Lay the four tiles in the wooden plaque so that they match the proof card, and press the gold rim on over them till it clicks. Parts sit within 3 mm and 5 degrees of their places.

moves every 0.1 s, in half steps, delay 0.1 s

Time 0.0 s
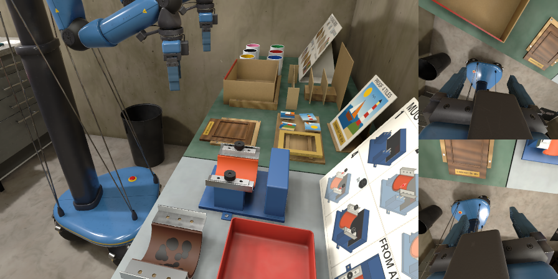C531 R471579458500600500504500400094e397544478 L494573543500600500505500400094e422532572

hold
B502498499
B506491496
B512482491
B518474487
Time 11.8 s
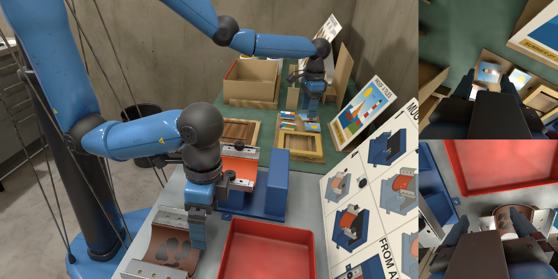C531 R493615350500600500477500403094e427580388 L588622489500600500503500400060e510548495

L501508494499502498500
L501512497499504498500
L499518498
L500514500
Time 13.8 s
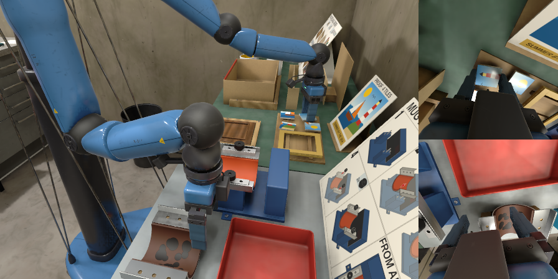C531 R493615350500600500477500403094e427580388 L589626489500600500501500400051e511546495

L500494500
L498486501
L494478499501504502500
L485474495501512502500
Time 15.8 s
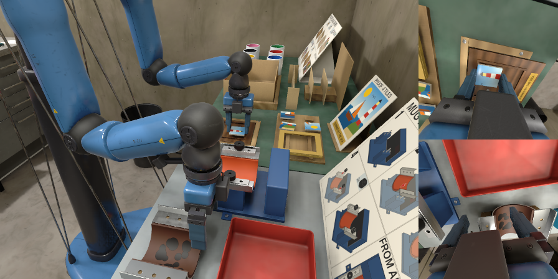C531 R493615350500600500477500403094e427580388 L520625463500600500403500524051e449581496

hold
L500498500498500501500
hold
hold
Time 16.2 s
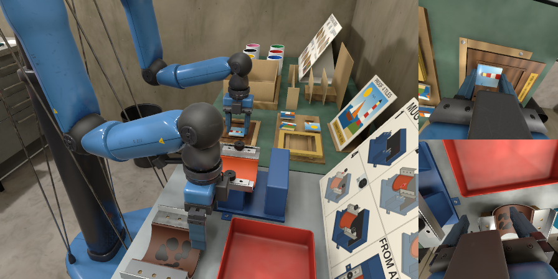C531 R493615350500600500477500403094e427580388 L520625463500600500403500525051e449581496

hold
L499500503
L498500504502500499500
L498502504502502499500
L498504504
L499506503
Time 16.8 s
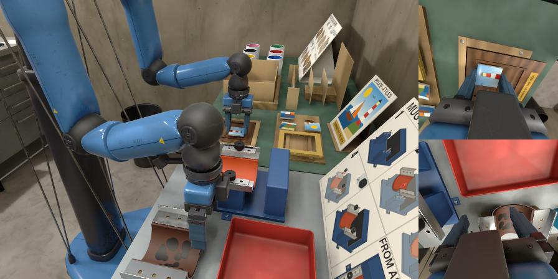C531 R493615350500600500477500403094e427580388 L520625464500600500403500525051e448581496

L500506500
L502504496
L503502493
hold
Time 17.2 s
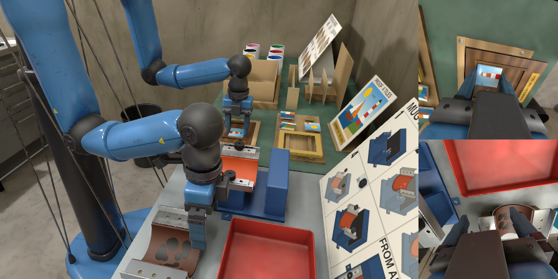C531 R493615350500600500477500403094e427580388 L520627464500600500403500525051e448581496

hold
hold
L500500500500500500509
hold
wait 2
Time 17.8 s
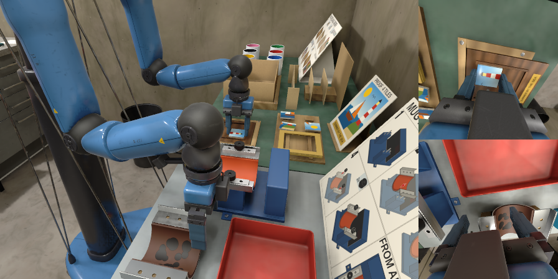C531 R493615350500600500477500403094e427580388 L520627463500600500403500525059e449581496

hold
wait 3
L500492500
L500484500
L506476501500496500500
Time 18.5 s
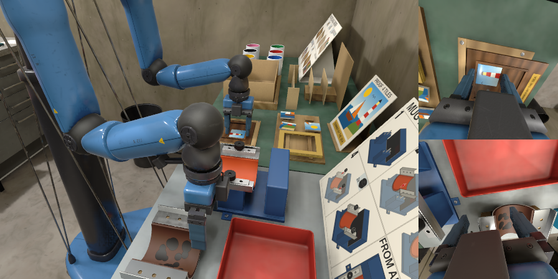C531 R493615350500600500477500403094e427580388 L520626463500600500403500525060e449581496

L517472501500488500500
L550478504500466500500
L584488508500444500500
L612494511500426500500
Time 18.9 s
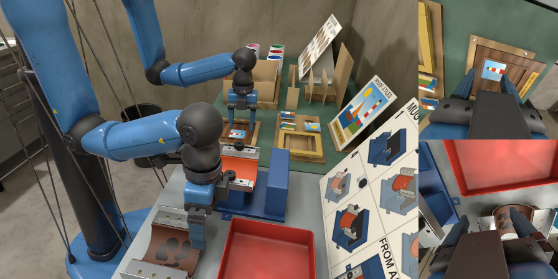C531 R493615350500600500477500403094e427580388 L528621464500600500400500507060e458579493

L627498513500414500500
L635500513500408500500
L633498515500408500500
L627496513501412497500
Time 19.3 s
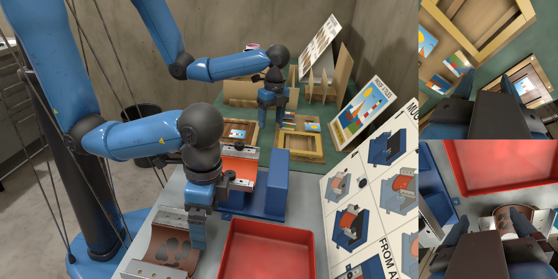C531 R493615350500600500477500403094e427580388 L552621467499600500412499452060e477573489

L622498512501416497500
L605500509501428497500
L585500507501442497500
L557504504499460498500
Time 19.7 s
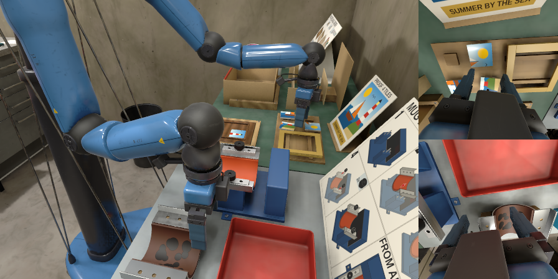C531 R493615350500600500477500403094e427580388 L579621470499600500458500409060e501556487

L531508504499478498500
L511508502
L503504501502498499500
hold
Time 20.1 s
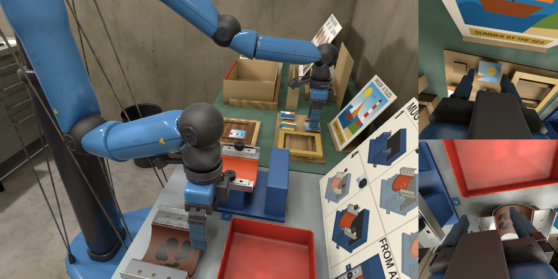C531 R493615350500600500477500403094e427580388 L587622471500600500477500403060e510546486

hold
hold
L501504497
L501508497
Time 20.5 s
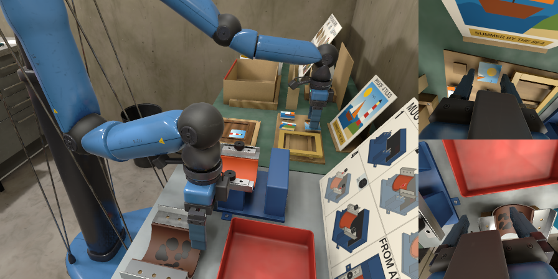C531 R493615350500600500477500403094e427580388 L587623470500600501477501403060e511545486

L501512497497500499500
L500514500
L500510500500500500500
L500506500
